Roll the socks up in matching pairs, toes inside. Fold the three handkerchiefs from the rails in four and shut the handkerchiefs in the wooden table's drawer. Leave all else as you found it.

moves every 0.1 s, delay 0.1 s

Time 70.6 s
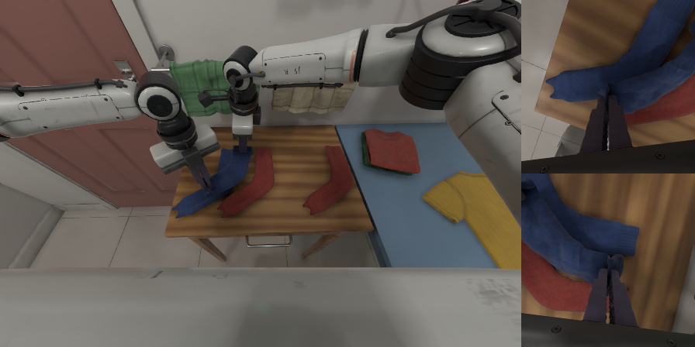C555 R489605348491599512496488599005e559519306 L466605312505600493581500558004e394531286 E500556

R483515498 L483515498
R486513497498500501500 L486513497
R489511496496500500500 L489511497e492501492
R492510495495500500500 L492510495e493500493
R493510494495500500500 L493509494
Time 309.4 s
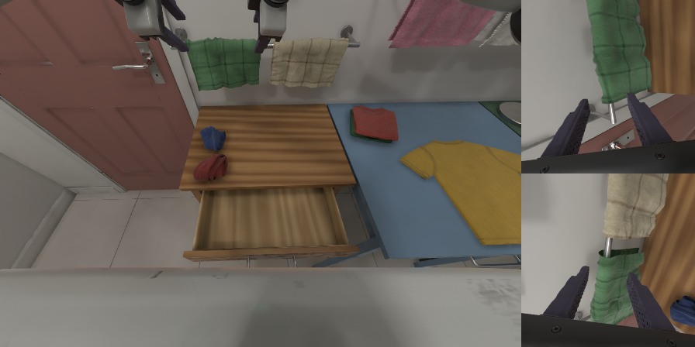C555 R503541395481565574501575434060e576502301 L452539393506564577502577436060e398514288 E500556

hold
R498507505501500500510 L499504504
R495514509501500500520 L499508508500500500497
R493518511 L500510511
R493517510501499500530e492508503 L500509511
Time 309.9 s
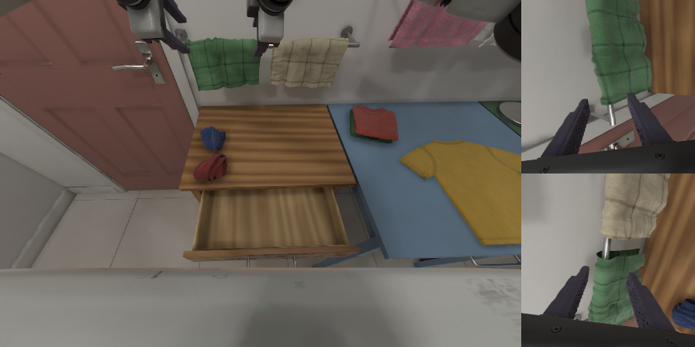C555 R501545398481564574501576435060e575504302 L452542395506564577503577436060e399515288 E500556

R495517510e492508503 L500509510499500501500
R495517510e491510503 L500509510499499501497
R495515512e490512503 L500508510500499500500
R496514513e489512503 L500508509
R496512513e488510502 L500507508
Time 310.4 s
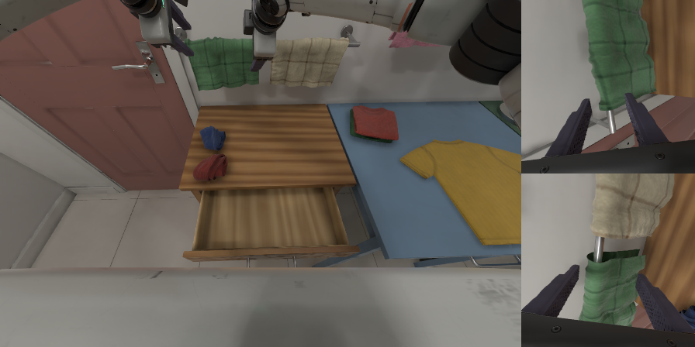C555 R498554404480563575502577436090e569509304 L452547401505564576503576435054e403517291 E500556

R496512512 L501507508
R497512513 L501507509
R496512512 L501507508500500500497
R498509506 L501506507
R499506499 L501504506
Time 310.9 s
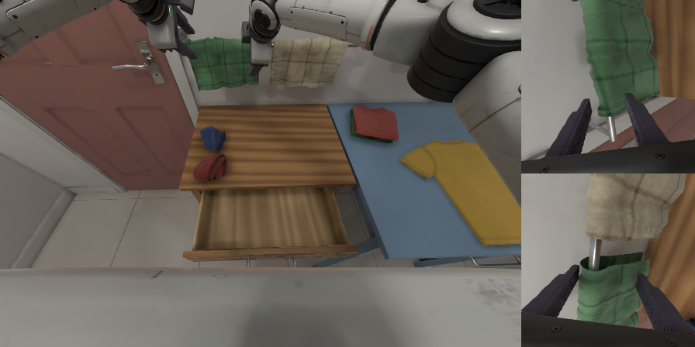C555 R496561411480564575502576435090e562516305 L452550405505564576503576435054e405519293 E500556

R501505496 L501504505
R501505495 L501504504
R501501495 L500503504
R501496494
R501494494 L500501501
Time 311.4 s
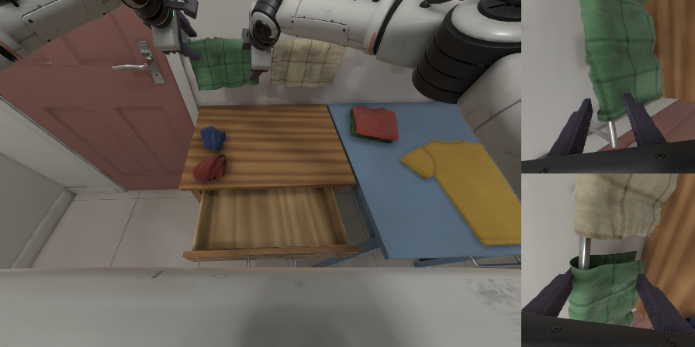C555 R497563408480563575502577436090e564516305 L453552408505564576503576435051e408520294 E500556

R502495494
R502496494 L500501501
R501495494
hold
R500499499 L500500500
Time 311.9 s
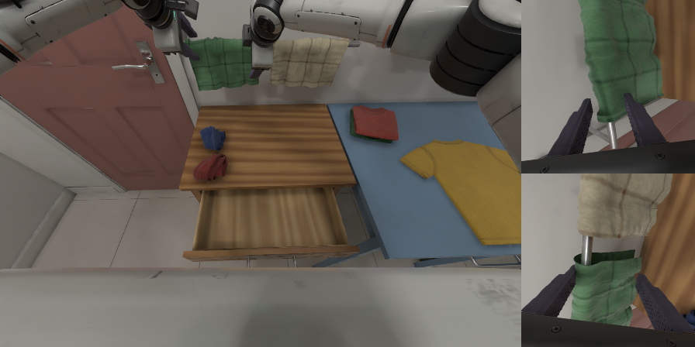C555 R497560405480563575502577436090e567513305 L453553408505564576503576435051e408520295 E500556

hold
hold
R500498504500499500500
R500497508
R499500509
R498504508
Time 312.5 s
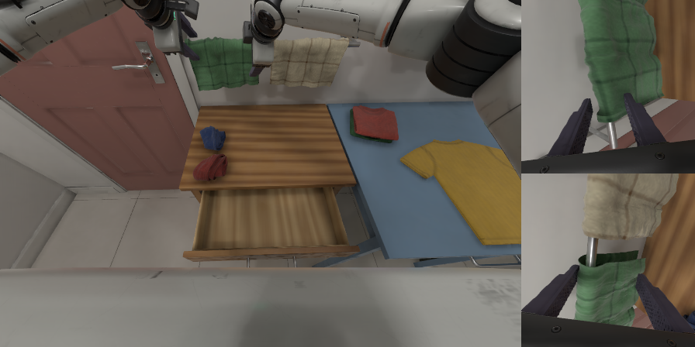C555 R497559407479563575502577436090e566514305 L453553408505564576503576435051e408520295 E500556

R497506506
R498506506
R499505502
R500505498
R501505496
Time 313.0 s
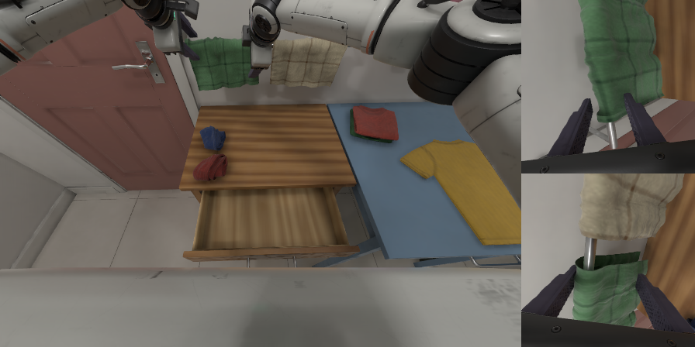C555 R496562410479563575502577436090e563516305 L453553408505564576503576435051e408520295 E500556

R500505496
R500503498
R500501498
R501499497e503495499
R502498495e504492499
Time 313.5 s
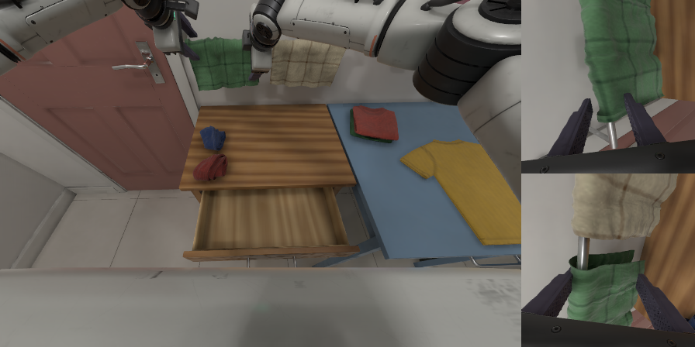C555 R497563408479563575502577436091e564517306 L453553408505564576503576435051e408520295 E500556

R502496494e506494499
R501496493
R501496493
R501496494
R501498496
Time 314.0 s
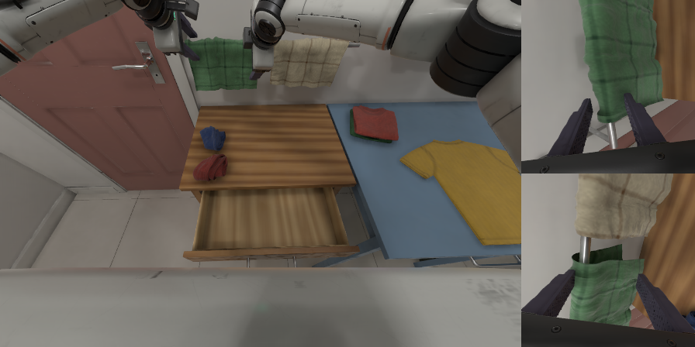C555 R498561405479563575502577436091e567514305 L453553408505564576503576435051e408520295 E500556

R500500498
hold
hold
hold
hold
